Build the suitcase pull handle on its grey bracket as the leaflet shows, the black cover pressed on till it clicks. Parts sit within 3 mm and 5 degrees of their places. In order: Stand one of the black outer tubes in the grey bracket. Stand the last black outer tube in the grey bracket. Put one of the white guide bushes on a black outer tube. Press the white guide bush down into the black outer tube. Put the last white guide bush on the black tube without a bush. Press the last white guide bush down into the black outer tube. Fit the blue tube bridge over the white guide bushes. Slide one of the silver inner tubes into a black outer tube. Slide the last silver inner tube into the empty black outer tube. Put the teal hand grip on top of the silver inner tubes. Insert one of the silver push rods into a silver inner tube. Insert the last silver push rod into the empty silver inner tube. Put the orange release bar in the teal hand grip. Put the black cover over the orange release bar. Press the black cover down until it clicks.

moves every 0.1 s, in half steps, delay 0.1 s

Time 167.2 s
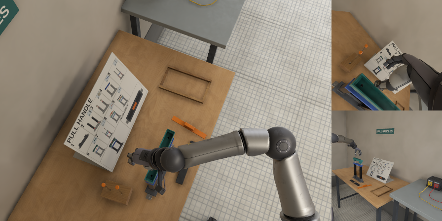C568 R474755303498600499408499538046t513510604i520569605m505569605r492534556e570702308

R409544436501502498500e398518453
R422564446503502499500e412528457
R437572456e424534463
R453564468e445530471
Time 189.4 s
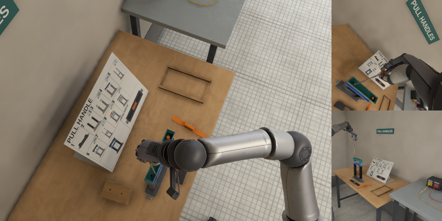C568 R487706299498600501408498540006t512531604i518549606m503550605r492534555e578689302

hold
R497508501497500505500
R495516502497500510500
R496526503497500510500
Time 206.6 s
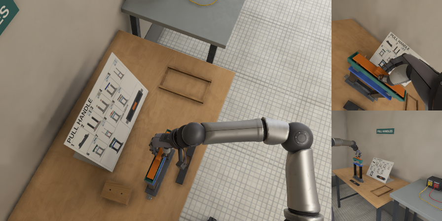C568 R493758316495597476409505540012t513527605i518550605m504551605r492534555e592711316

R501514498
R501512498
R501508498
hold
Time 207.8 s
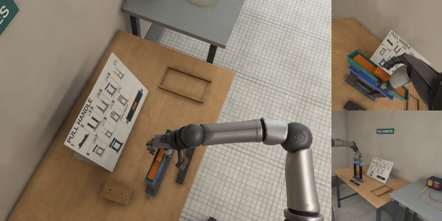C568 R493760316495597476409505540038t510514604i517562604m505567602r492534555e592712316

Rt500505501m498494503
hold
Rt500502500m499497501
hold
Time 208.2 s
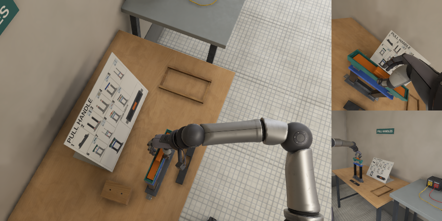C568 R493760316495597476409505540030t510518605i518560605m503561605r492534555e592712316

Rm500499500
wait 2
R503478499t502492500i502507500m502507500
R510456498499500502500t502488500i502511500m502511500
R542444496498504508500
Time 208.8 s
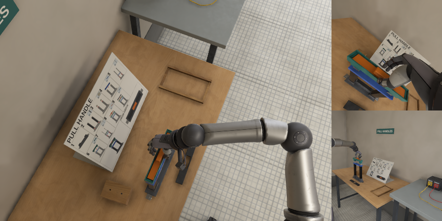C568 R493759316495597476409505540036t511515604i519564605m504564605r492534555e593711316

R577456493499508511500e594512499
R604492488506504510500m500502500e616534499
R606526483515494505500
R587564482523484498500
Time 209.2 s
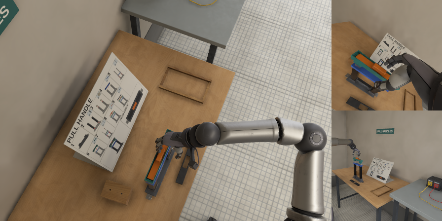C568 R506753315489597478410499543051t512508604i520571605m505571605r492534555e610715315

R562588486528478493500
R543608494525482490500
R530620503520486492500
R523628513512494493500
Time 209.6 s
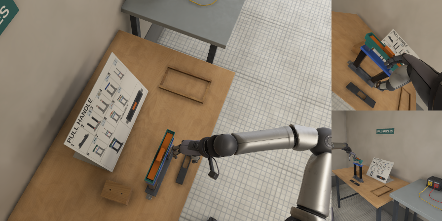C568 R517768314494599491406497533051t512507604i520571605m505571605r492534555e617721315

R515630520510498494500
R511632523507504495500e484530510
R507630526
R509630527504506497500
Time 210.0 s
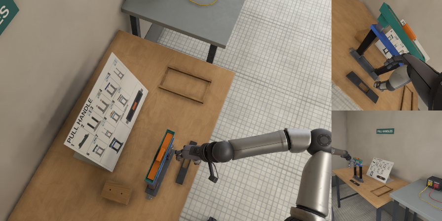C568 R520790318497600497405498532051t512507604i520571605m505571605r492534555e615726316

R509628527504506497500
R507626526504506497500
R507618523504504497500
R506598519504504497500
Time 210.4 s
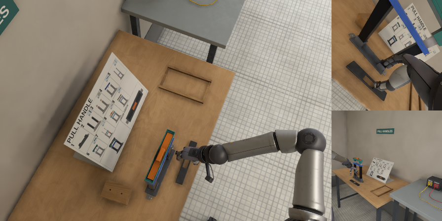C568 R521812323499600499406499535051t512507604i520571605m505571605r492534555e608732318

R505574513
R503544508
R500524504
hold
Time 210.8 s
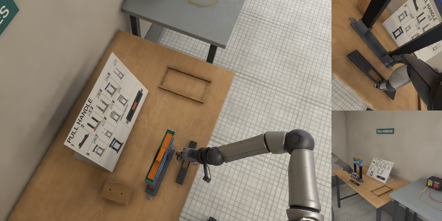C568 R522824325500600500407500536051t512507604i520571605m505571605r492534555e604736319

hold
hold
R500518500
R502536501
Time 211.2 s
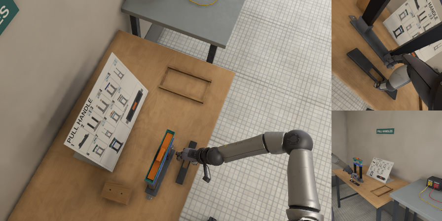C568 R522825325500600500407500536051t512507604i520571605m505571605r492534555e604736319

R502546501
R500544500
R498530499
R498518499
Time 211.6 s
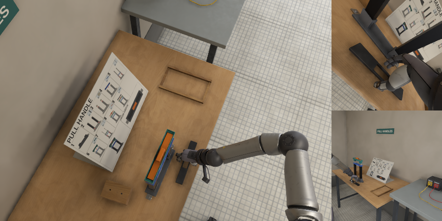C568 R522832326500600500407500536051t512507604i520571605m505571605r492534555e601741319

hold
hold
hold
Rt502513500i498487500m498497500
Rm498485500
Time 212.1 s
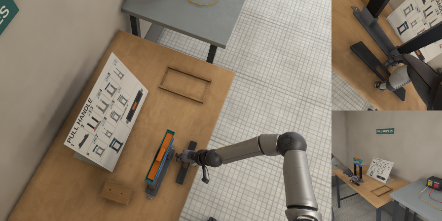C568 R522833326500600500407500536051t512508604i520570605m505571605r492534555e601741319

Ri498490500m497485500
Rm498485500
Rt500505500i500496500m500485498
R500502500500502500500t500508499i500495500
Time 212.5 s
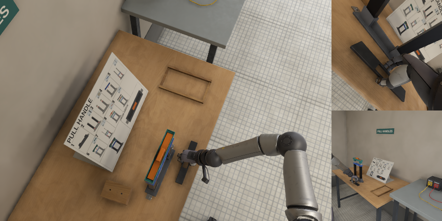C568 R522833325500600500407500536029t514517605i517559605m502557606r492534555e601741319

Rt500513498i500494500m503490496
Rt500517497m504495495
R501504498t499522496m505501497
Rt499525494i500497499m503505497
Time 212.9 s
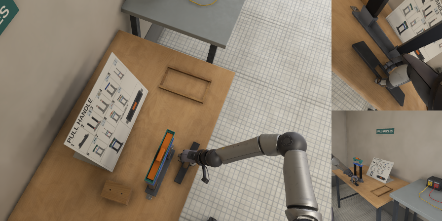C568 R522833326500600500407500537027t516517605i518557606m505556605r492534555e601741319

hold
hold
Rt497498500i499494499m495495502
R498498499t496495499m494490503
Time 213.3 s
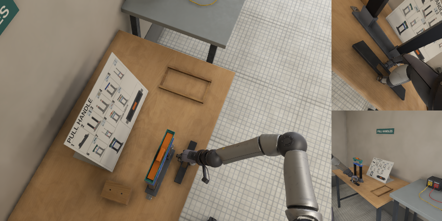C568 R522833326499600500407499537027t514523605i518563606m507564604r492534555e601741319

R499478497t496494498m495489502
R499450497500500500500i500496499m497487500
R495420493500502504500t500504498m500491498
R490402488499504506500t501511499i500498499m503496496
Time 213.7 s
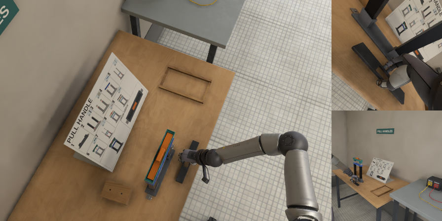C568 R522828325499600500407499537029t510514604i517557605m499554608r492534555e604738319

R486386484498506508500
R483374481498506508500
R482366478499508511500m502504499
R480364477499508511500i500496499m503506499
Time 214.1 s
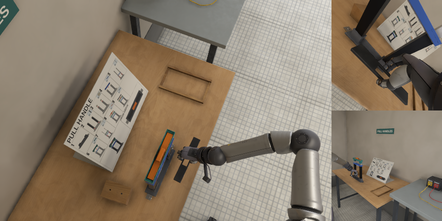C568 R520809323494600499409495540028t511516604i517558605m502557606r492534555e611731317

R480364477498508513500t500508499m504507498
R480364477499508511500t501506499i500494498m503504498
R480364477499508511500m499499500
R478364476497508510500m498496501
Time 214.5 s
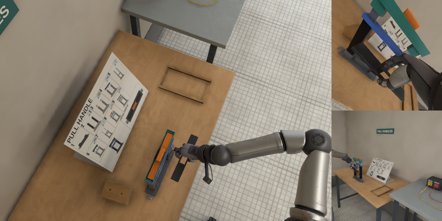C568 R516785319487599499411489545031t510518604i518559605m506564604r492534555e616726316

R473364478498506508500
R466368479498504504500
R448376484498500495500e445444502
R430390488497494483500
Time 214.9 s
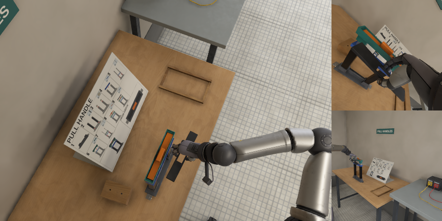C568 R512762316483599499413486548029t510518604i518558604m504560605r492534555e613718315

R413414496501484476500
R407442499506478474500
R430488502506480483500
R460524500504488491500
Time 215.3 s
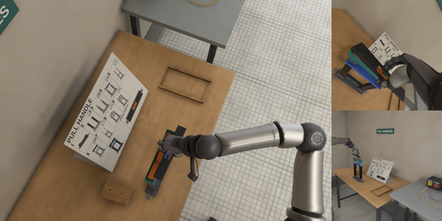C568 R498748315497600499408497540029t510518604i518558604m504560605r492534555e594707315

R486536502
R497528501
hold
hold
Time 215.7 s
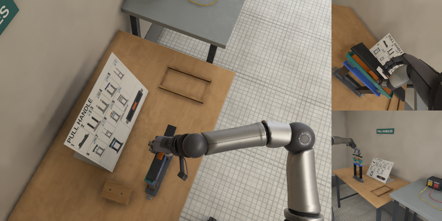C568 R495753316499600500407499537029t510518604i518558604m504560605r492534555e592708315

hold
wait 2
R499502497502502501500
R496506498505502504500
R495510497507504508500
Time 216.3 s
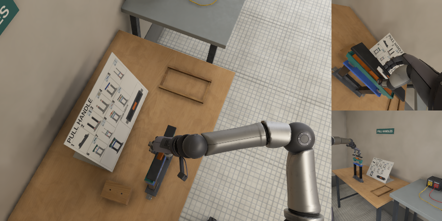C568 R495753316499600500407499537029t510518604i518558604m504560605r492534555e592708315

R495512497506504510500
R495514496506504510500
R495514496505504509500
R497514496
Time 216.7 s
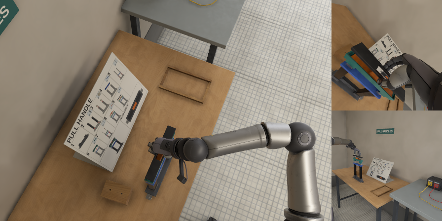C568 R494755315493600504408492539029t510518604i518558604m504560605r492534555e593709315

R497514496503502504500
R499516497
R499516497
R500516500e500512504
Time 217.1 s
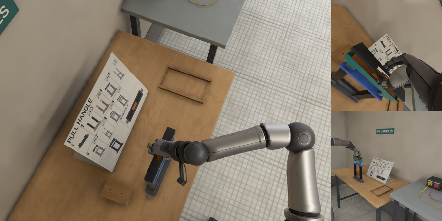C568 R493758315491599506409490540029t510518604i518558604m504560605r492534555e593710315

R500514500
R500514500
R500514500
R499512497
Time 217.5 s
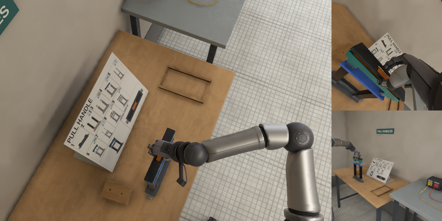C568 R493760315491599506409490540029t510518604i518558604m504560605r492534555e592711316

R499508497
hold
hold
Rt499495500i500505500m500505500
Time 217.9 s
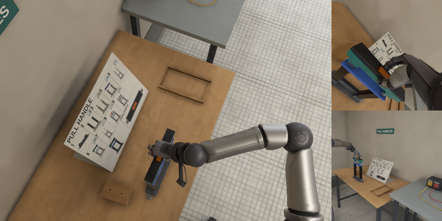C568 R493761315491599506409490540029t510518604i518558604m504560605r492534555e592712316

R500502500t498487499i500516499m500515499
Rt498485499i499516499m500513499
R500502500t499491500i500512499m500505500
Rt501500501i500501501
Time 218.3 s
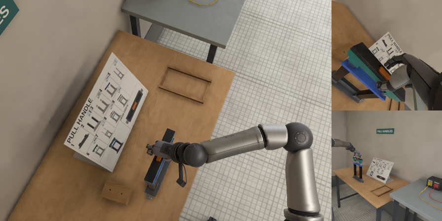C568 R493762315491599506409490540055t508506603i517573604m504573604r492534555e592712316

Rt501504501i500496502m499497501
hold
Rt501503500
hold
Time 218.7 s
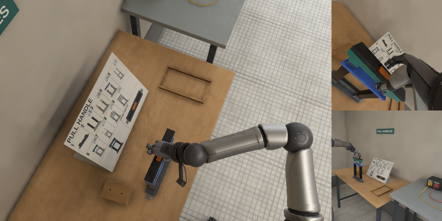C568 R493762315491599506409490540050t509508604i517571606m503570605r492534555e592712316

Ri500499500
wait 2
R499480497500504500500t503492500i502508500m502508500
R499462497498512499500
R498460499497532501500t502493500
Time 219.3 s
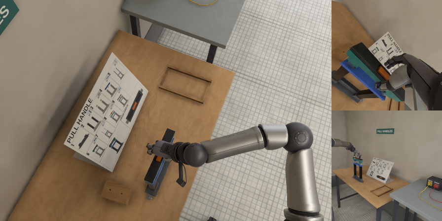C568 R493759315491599506410490542059t512504604i519576606m505576605r492534555e592710316

R500474500496550500500
R500490500496566500500i501500500
R500496500496572498500e452478485
R499496502496576498500
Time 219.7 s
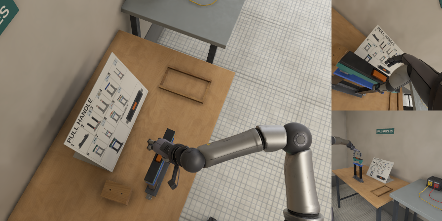C568 R493756315493600505429492570064t512501604i520578606m505578605r492534555e587706314

R499496502494576499500
R499496502494576499500
R500498500494576499500
R502496501496576498500e439488475
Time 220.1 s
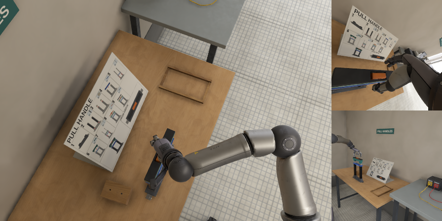C568 R493755316496600504466495594064t512501604i520578606m505578605r492534555e577702310

R502498501496576498500
R500498500496576498500
R499498502496574500500
R500498500496568500500
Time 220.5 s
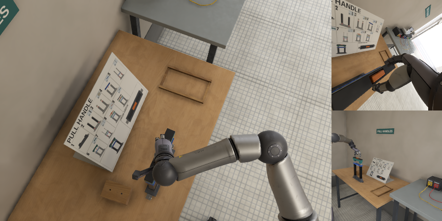C568 R494755316498600502511498599064t512501604i520578606m505578605r492534555e566701305

R502500501496558500500
R502510501496540498500e468498480
R500520500498524499500e477502487
R498524499500512500500
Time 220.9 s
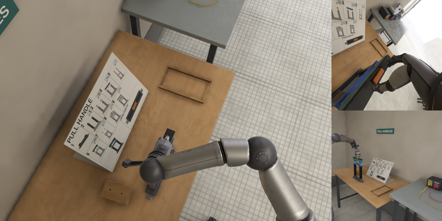C568 R494756317499600500538500592064t512501604i520578606m505578605r492534555e560701302

R498522499
R500518500
R500518500
R501520498
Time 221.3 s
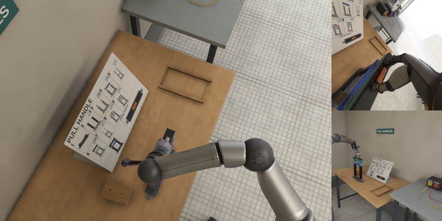C568 R494758317499600501540500592064t512501604i520578606m505578605r492534555e559702301

R500524500
R500528500
R500530500m500500501
hold
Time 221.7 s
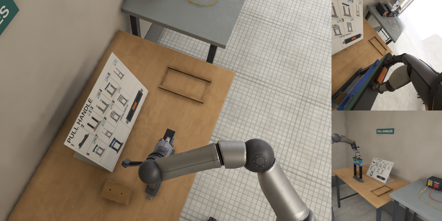C568 R494759316498600501540500591065t512501604i520578606m505578604r492534555e559702301

Rm500500502
Ri499500500
Ri499500499
Rt501501501
R497526501t501498501i499504500m500504502
R497516501t501488499i500512500m500515502
R497502501t501486497m500518501
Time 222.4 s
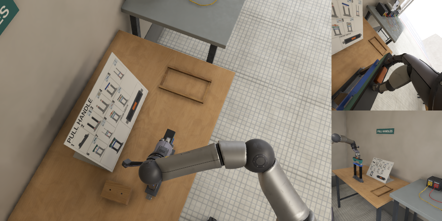C568 R494759316498600501540500591066t513500605i519581605m505577605r492534555e559702301

R499482502t501486496m500518500
R503462504t500496499m500513499
R509432500t499501501m500503499e518460486
R519416489t499503501m500495500e524444478
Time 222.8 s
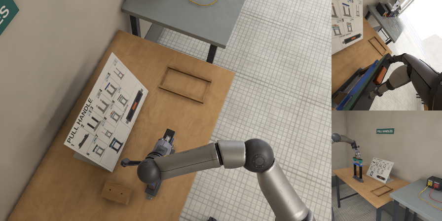C568 R494755317499600500540500592081t513487602i520589604m505597605r492534555e560699300

R542416478m500493500e544430477
R566426470e567424477
R586440464e581428479
R589452463e582436478
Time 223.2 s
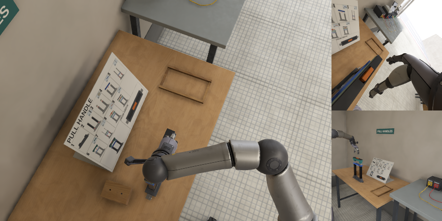C568 R501741313498600500540500592081t513489603i520589604m505590605r492534555e570687296

R573464469e569454482
R552476476
R531486486
R515494492
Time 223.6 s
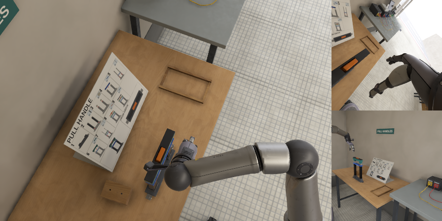C568 R513735308498600500540500592081t513489603i520589604m505590605r492534555e580681294

R506498496
hold
hold
hold
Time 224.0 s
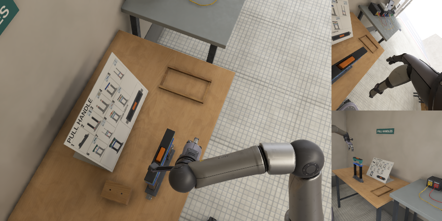C568 R515735308499600500540500592081t513489603i520589604m505590605r492534555e580680294

hold
hold
hold
hold
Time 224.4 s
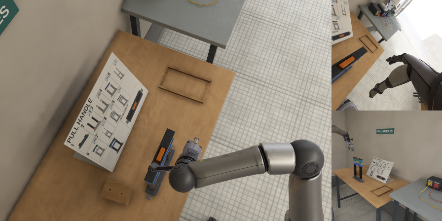C568 R515735308499600500540500592081t513489603i520589604m505590605r492534555e580680294

hold
hold
hold
hold
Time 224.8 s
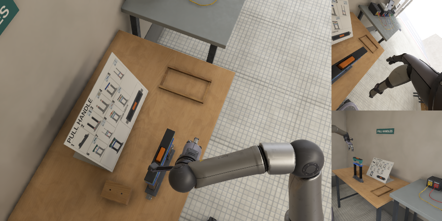C568 R515735308499600500540500592081t513489603i520589604m505590605r492534555e580680294

done
